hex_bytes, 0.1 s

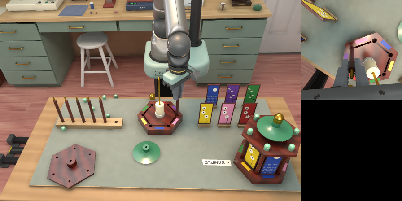R 75 671 755, 1 100 -1, -74 0 -67, 11. Camera 820, -3 67 74, 100 4 0

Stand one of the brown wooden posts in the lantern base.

800800800800800800C38
